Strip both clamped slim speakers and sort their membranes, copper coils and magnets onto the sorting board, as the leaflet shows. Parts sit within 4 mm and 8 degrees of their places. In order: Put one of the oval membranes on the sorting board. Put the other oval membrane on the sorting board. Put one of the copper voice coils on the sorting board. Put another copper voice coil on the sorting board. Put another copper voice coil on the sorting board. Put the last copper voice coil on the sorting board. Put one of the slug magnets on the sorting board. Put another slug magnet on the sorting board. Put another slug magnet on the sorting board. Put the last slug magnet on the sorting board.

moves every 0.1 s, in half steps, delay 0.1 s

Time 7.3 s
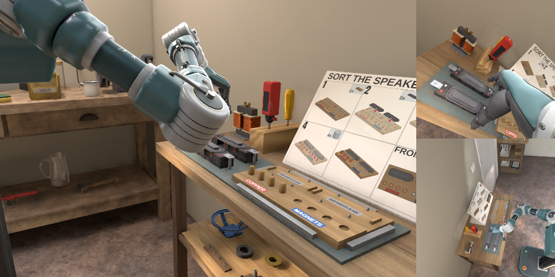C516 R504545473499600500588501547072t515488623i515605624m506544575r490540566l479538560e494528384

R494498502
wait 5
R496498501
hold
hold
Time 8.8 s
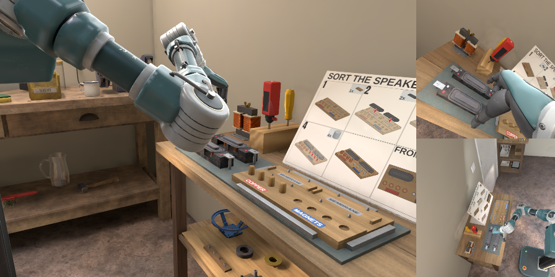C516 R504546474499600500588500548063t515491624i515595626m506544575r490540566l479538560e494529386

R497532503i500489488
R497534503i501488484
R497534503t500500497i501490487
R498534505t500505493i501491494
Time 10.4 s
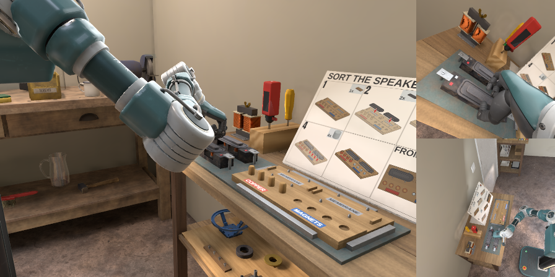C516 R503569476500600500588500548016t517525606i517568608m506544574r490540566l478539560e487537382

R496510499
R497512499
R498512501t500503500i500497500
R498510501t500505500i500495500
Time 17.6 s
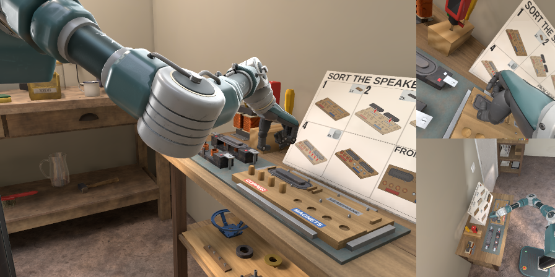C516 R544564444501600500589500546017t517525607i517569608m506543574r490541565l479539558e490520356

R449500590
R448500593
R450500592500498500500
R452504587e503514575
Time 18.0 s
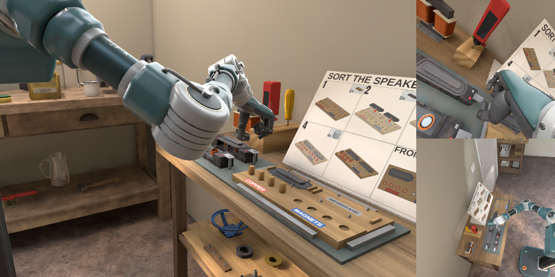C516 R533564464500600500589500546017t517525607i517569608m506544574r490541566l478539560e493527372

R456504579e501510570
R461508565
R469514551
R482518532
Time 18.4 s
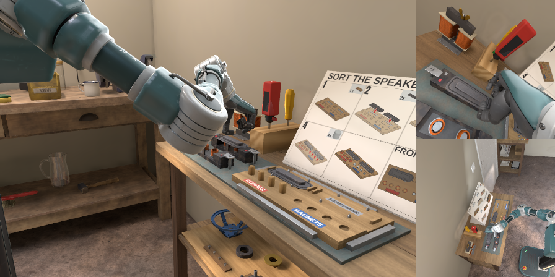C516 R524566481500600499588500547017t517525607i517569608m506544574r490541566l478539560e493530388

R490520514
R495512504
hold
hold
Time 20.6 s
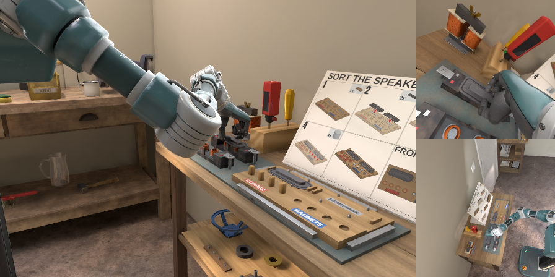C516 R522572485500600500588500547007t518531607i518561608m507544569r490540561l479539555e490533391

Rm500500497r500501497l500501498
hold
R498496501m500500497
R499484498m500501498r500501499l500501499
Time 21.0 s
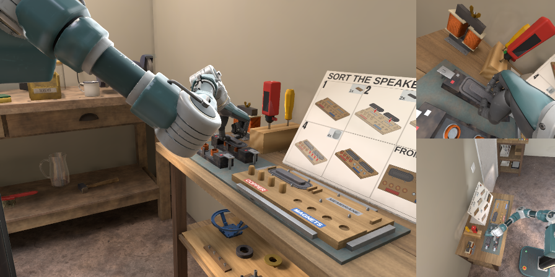C516 R522572486500600500588500547007t518531607i518561608m507544565r490541557l479540552e490533391

R503470490
R517468464
R529472439r499501499l500501499e515478442
R540480420e511476424
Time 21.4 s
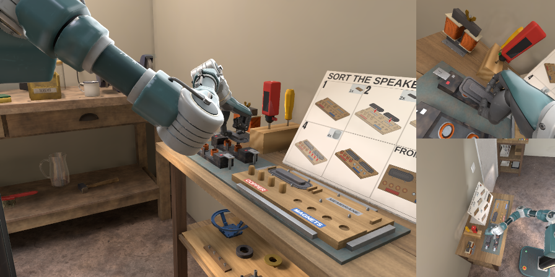C516 R524566480501600499588500547007t518531607i518561608m507545563r490542557l478541551e493530384

R545486412e505476418
R547496409e498476416
R547498409
R547498409
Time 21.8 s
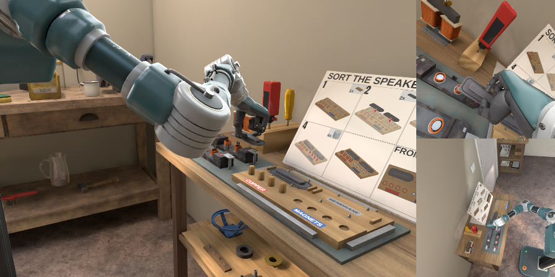C516 R533564463500600500588500547007t518531607i518561608m507545563r490543556l478542551e493526371

R548498409
R548498409
R547500409
R547498409
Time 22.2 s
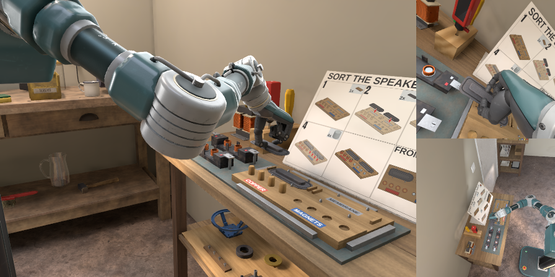C516 R544564443500600500588500547007t518531607i518561608m507545563r490543556l478542551e490520355

R548498409
R548500409e484462448
R547498409e486460454
R547500409
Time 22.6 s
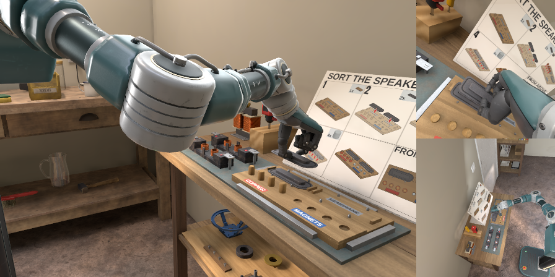C516 R555564423500600500588500547007t518531607i518561608m507545563r490543556l478542551e486513343

R547504409
R544510415
R540516422
R532526440
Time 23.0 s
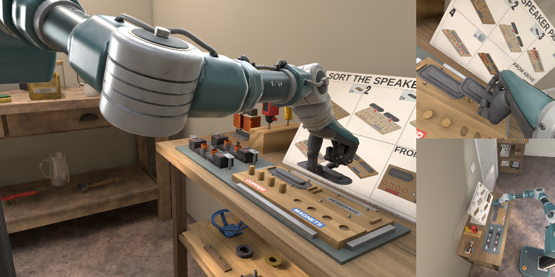C516 R565565403500600500588500547007t518531607i518561608m507545563r490543556l478542551e483507336

R521532459
R510532480
R500526494
R496516501
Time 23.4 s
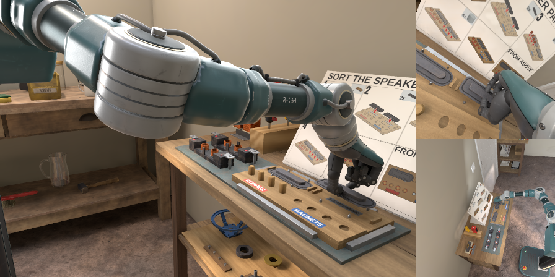C516 R571572393500600500588500547007t518531607i518561608m507545563r490543556l478542551e483508335

R496504501
hold
hold
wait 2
R498498501500496500500
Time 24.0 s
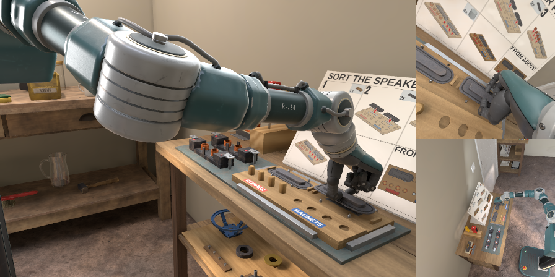C516 R571574393501600500588499547007t518531607i518561608m507545563r490543556l478542551e483509335

R499502498500492500500
R499504498500494500500
R497506499
R496508501t499513493i503484491
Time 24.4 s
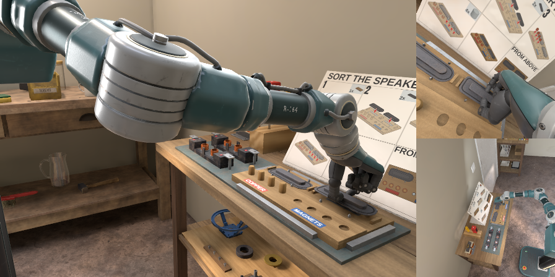C516 R571575393501600500587500550007t518531607i518561608m507545563r490543556l478542551e483509336

R496510501
R496508501
R496508501
R496498501
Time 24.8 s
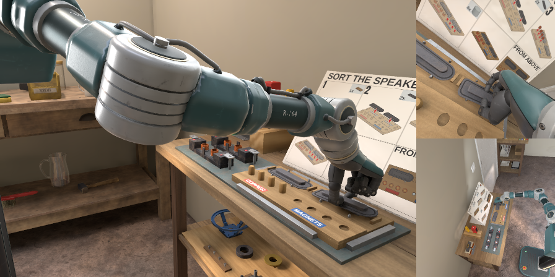C516 R571576393501600500586499550007t517531607i520561609m507545563r490543556l478542551e483510336

hold
hold
hold
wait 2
R498496501500504500500
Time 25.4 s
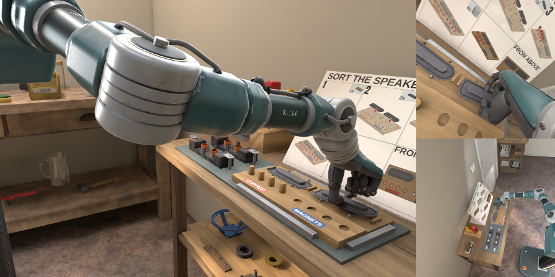C516 R571576393501600500586500550007t517531607i520561609m507545563r490543556l478542551e483510336

R498492501500506500500
R496488501t502512494
R496488501500502500500
hold
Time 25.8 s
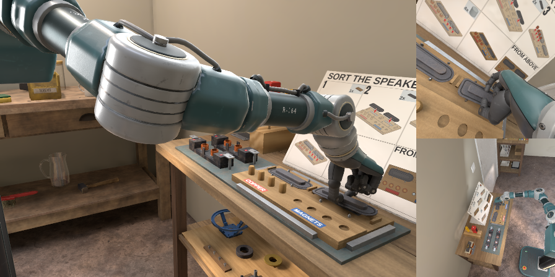C516 R571575393500600500588500548007t518531607i520561609m507545563r490543556l478542551e483509336

hold
hold
R498500501500504500500
R498502501500514500500
R496506499500516500500
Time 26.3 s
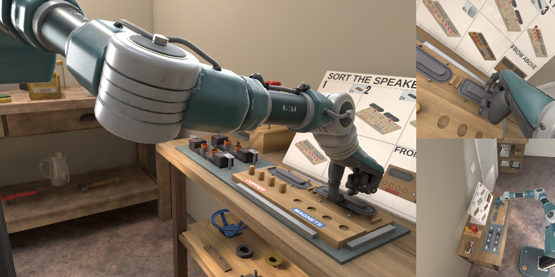C516 R571575392500600500589500545007t518531607i520561609m507545563r490543556l478542551e483509336

R496508499
R498508501
R498510501
R496508501
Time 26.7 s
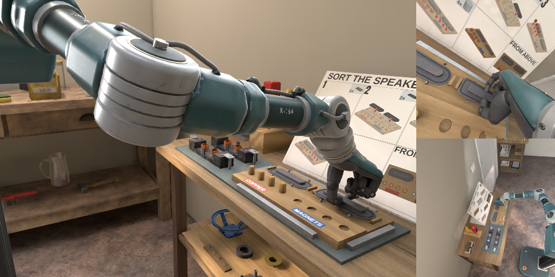C516 R571577392500600500592500540007t518531607i520561609m507545563r490543556l478542551e482510336

R496506501
hold
hold
Rt501510496i500487493
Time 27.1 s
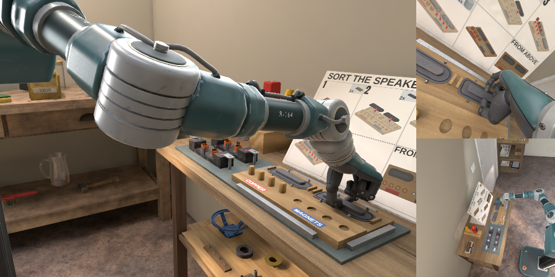C516 R571578392500600500592500540007t518531607i520561609m507545563r490543556l478542551e482511336

R496498501t501503498i500496498
Rt500499500i501500500
R498498501i501501500
Rt500497501i501502500
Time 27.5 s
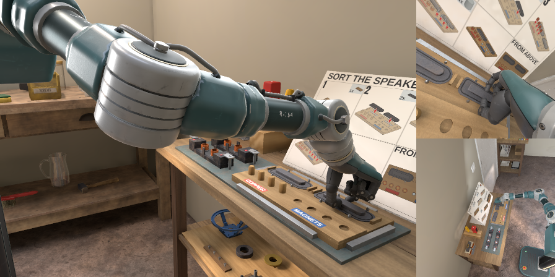C516 R571578392500600500592500540008t518530607i520562609m507545563r490543556l478542551e482511336

Rt500497501i500502500
R496496501t499494500i499507499m500500502r500499501l500499501
R496482501t499495500i498506499m500499506r500497503
R495466504t500501499i498502499m500498507r500498506l501498505
R484454516t500499499i498502499m500499507r500500505l501499504
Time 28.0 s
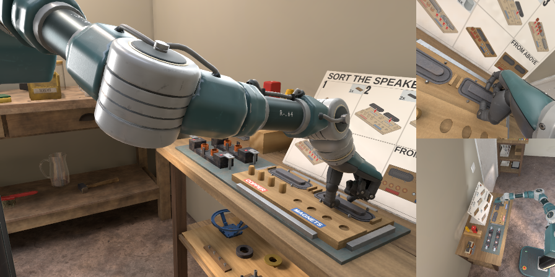C516 R571577392500600500592500540017t517524607i520568608m507544566r490541557l478541551e482510336

R469452532499498498500m500500505r500500503
R453460553i498502500r500500502l501499504
R437474569500498500500i499501500r500500502
R430486578m500500501r500500502
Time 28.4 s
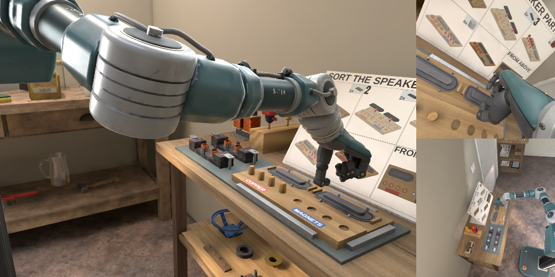C516 R566567399501600500591499541018t517523606i517570608m507543573r490540562l479539556e482507334

R430494580500498500500r500500502
R430498580500496500500r500500502l500500501
R430498580
R429498580500498500500e512524530
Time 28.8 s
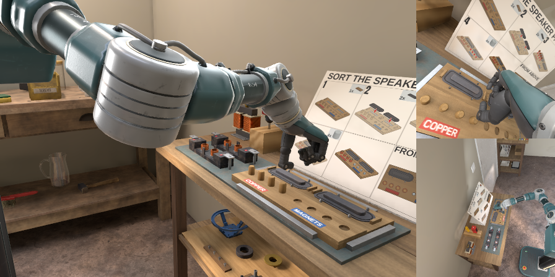C516 R551566416501600500590499543019t517523606i517571608m507543574r490540565l479539559e482511337

R430500580500496500500
R430498580
R430500580
R430500580500496500500
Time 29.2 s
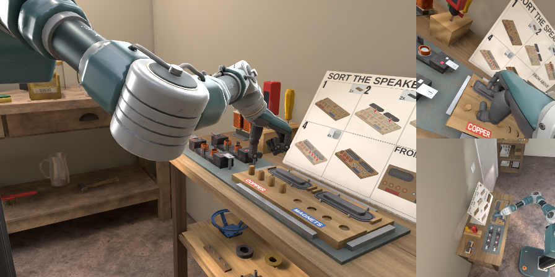C516 R536566434501600500590499544019t517523606i517571608m507543574r490540566l479539560e485518344

R430500580
R430500580
R432500579500498500500
R435506574e505532568
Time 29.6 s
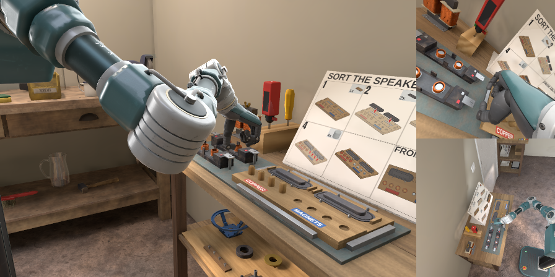C516 R522566451501600500589499546019t517523606i517571608m507543574r490540566l479539560e487527358

R439510568e503528563
R450516556500498500500
R462520543
R477524525
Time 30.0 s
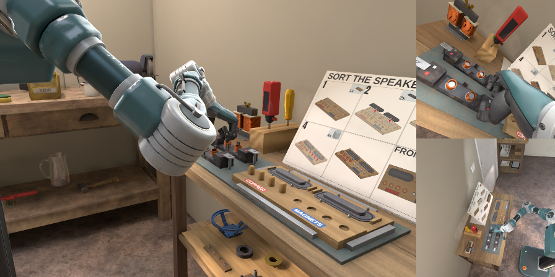C516 R510568466501600500588499547019t517523606i517571608m507543574r490540566l479539560e487534372

R489522510
R494514502
hold
R498500501
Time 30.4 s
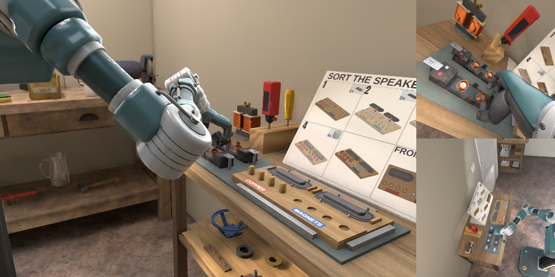C516 R507573469501600500588499547019t517523606i517571608m507543574r490540566l479539560e486537375

hold
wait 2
R500506500
R500512500
R498514501
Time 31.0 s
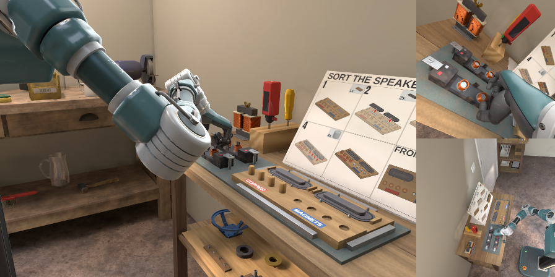C516 R507574469501600500588500547019t517523606i517571608m507543574r490540566l479539560e485537375

R498512501t500503500i500497500
R498510501t500505500i500495500
R498508501i501495500
Rt500503500i501495500
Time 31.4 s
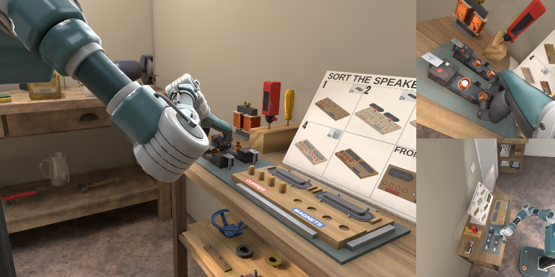C516 R507577469501600500588499547014t517526607i517567608m507543574r490540566l479539560e485538374

Rt500497500i501495500
R498500501i500495500
Rt500500499i500499499
Rt500504498i500498498m500500498r500500498l500501498
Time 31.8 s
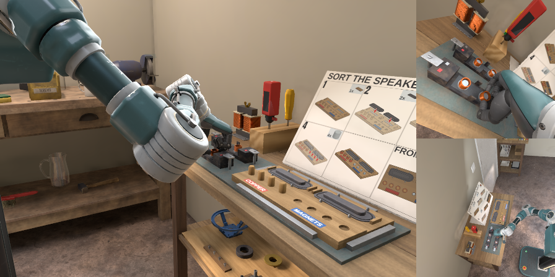C516 R507577469501600500588499547013t517525607i518562608m507543574r490540566l479539560e484538374

R496496499t500507498i501496497m500500497r500500497l501500497
Rt500503499i500497499m500500497r500500497l501501497
R498494501t500502500i501496499m500500497r500500497l501501497
Rm500500497r500500497
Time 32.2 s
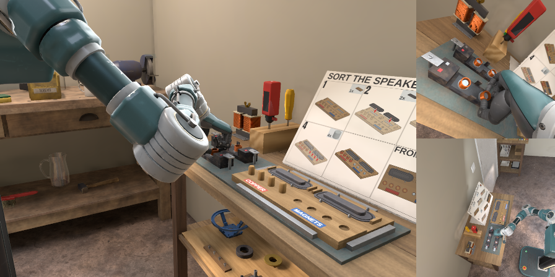C516 R507577469501600500588499548010t517528606i518563607m507543571r490540563l479539556e484538374

Rt500502499i501495498m500500497r500500497l500500498
Rm500500497r500501497l500500498
Rt500502499m500500497l500500498
R496496501t500503499m500500497r500501498l500501498
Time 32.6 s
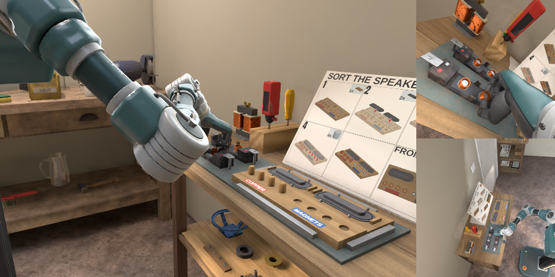C516 R507576469501600500588499547010t518529606i518563608m507543567r490541559l479540554e485538374

R496484501m500500497r500501498l500501498
R499468498i501494497m500501498r500501498
R507456485t500503498l500501499
R517452469m500501499r500501499
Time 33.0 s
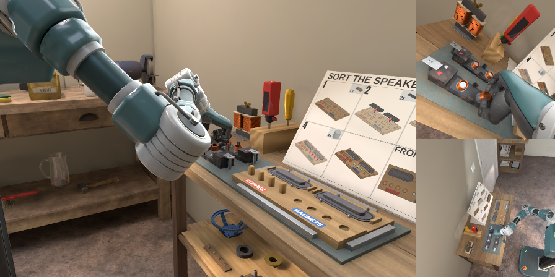C516 R507572469501600500588499548010t518529607i518563608m507544564r490542557l478541551e485537374

R529462445m500501499e512464445
R541476424i501493497e506456421
R550488413e496454410
R550496413t499503498e488454413
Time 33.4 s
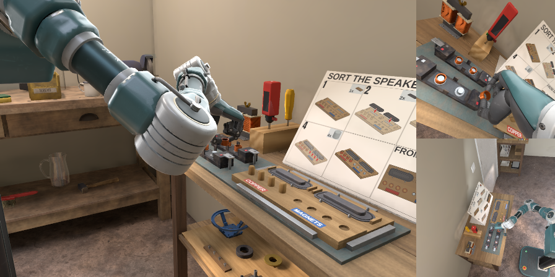C516 R517565452501600500588499547010t518529607i518563608m507545563r490543556l478542551e487528358

R547502418
R544504425
R535510437t499504498
R528516452
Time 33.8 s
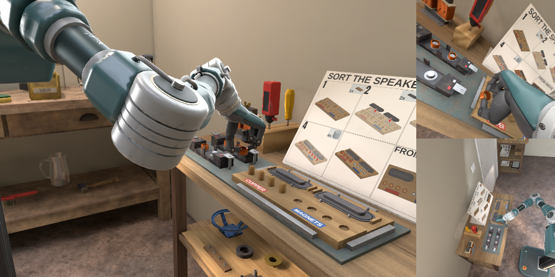C516 R526565437501600500588499547010t518529606i518563608m507545563r490543556l478542551e484521346

R515520471i502492496
R506520487
R499514498t500505497
hold
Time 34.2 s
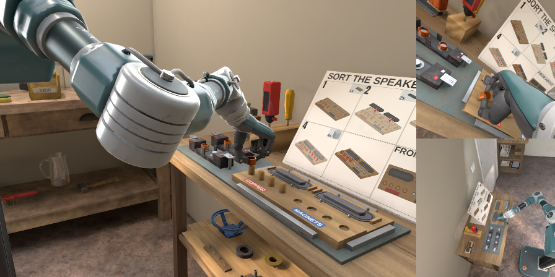C516 R529570432501600500588500547010t517529607i518563608m507545563r490543556l478542551e482518340

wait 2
R498500501
R499504503
R499506503
R499508503
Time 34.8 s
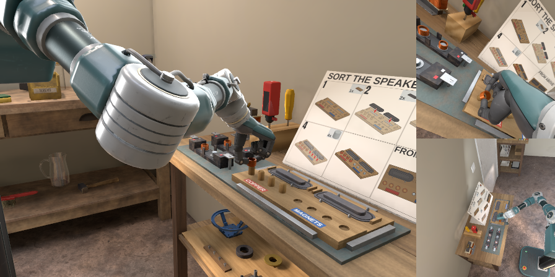C516 R529571432501600500588499547010t517529606i519563608m507545563r490543556l478542551e482518341

R498508501
R498508501
R498508501
R496508501
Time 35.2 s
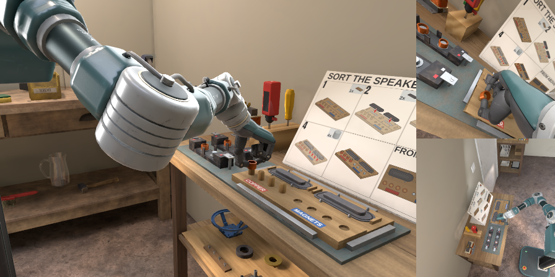C516 R529573432501600500588499547010t517529606i519563608m507545563r490543556l478542551e481519341

R496510501
R498510501
R498508501
R498508501
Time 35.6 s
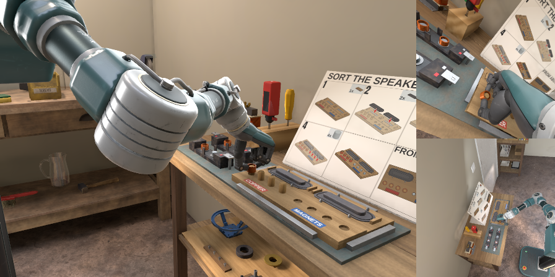C516 R529575432501600500588499547010t517529606i519563608m507545563r490543556l478542551e481520341

R498508501
hold
R496502501
hold
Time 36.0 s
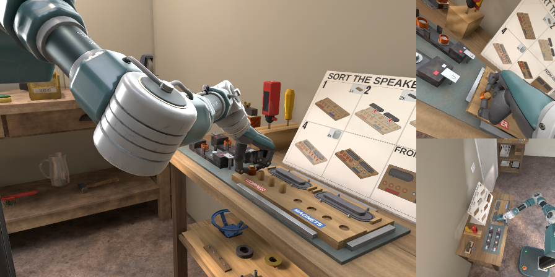C516 R529576432501600500588499547010t517529606i519563608m507545563r490543556l478542551e481521341

hold
Rt501504498i500494497
R498498501t500501499i500498499
Rt500499500i500501500
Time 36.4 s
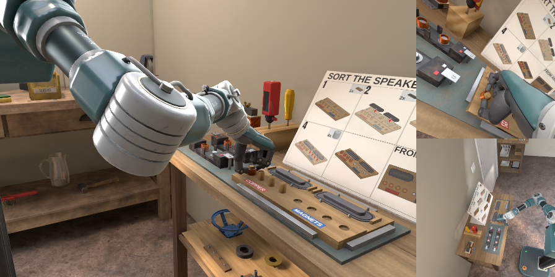C516 R529576432501600500588499547010t517529606i518564608m507545563r490543556l478542551e481521341

Rt500498500
Rt499497500i500502500
Rt499497500i500502500
Rt499495500i500505500m500499502r500499501l500499501
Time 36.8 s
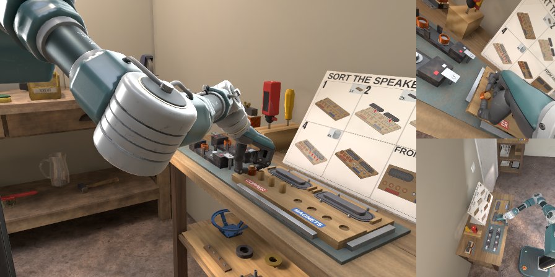C516 R529576432501600500588499547013t517527606i518565608m507545563r490543556l478542551e481521341

R496484501t500497500i499504500m500499506r500498504l500500503
R494468502i499503500m500498507l500499504
R487458517m500499507r500499507l501497504
R475458538m500500505l501498504
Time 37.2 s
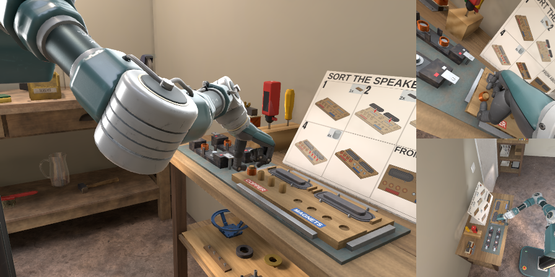C516 R529572432501600500588499547018t517523606i517570608m507543569r490541560l478541554e482520342

R459468565m500501504r500500504l501499504e521522548
R449480584r500500502e524534568
R443490592
R441494593l500500501
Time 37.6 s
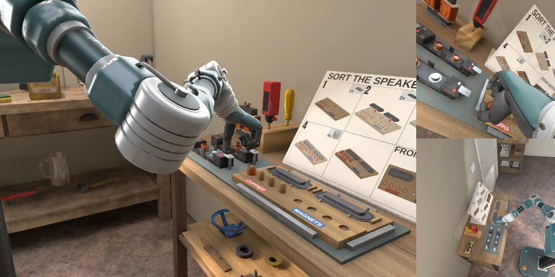C516 R522567445501600500588499547019t517523606i517570608m507544574r490540565l479539559e485524351

R443498592
R443502592
R445506589e501530593
R449508584e498522585
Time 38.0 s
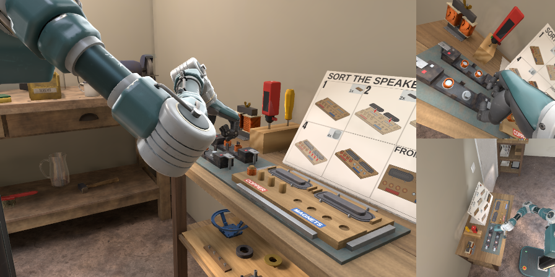C516 R510566465501600500588500547019t517523606i517570608m507544574r490540566l479539560e487534371

R457514570
R466520554
R478524533
R490524514
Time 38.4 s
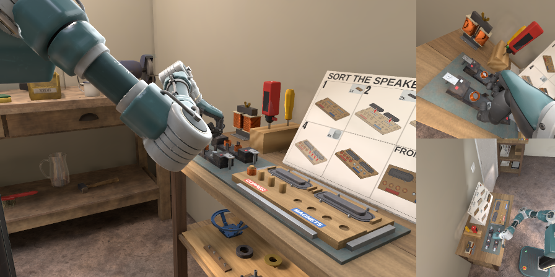C516 R500570481501600499588500547019t517523606i517570608m507544574r490540566l479539560e485539389

R497516503
R496506499
hold
hold
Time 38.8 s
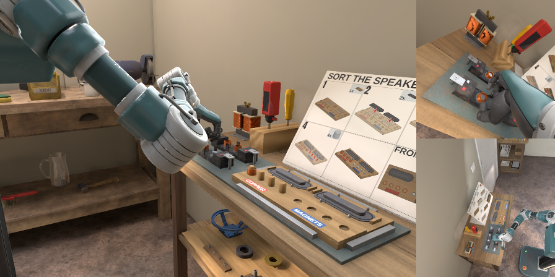C516 R500573482501600500588499547019t517523606i517570608m507544574r490540566l479539560e484540389

R499506503
R499512503
R498514501
R498512501t500503500i500497500
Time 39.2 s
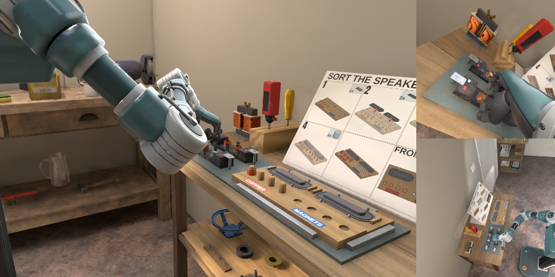C516 R500574482501600499588500548019t517523606i517570608m507544574r490540566l479539560e484541389

R498510501t501505500i501495500
R498508501i501495500
Ri500495500
Rt500497500i500495500
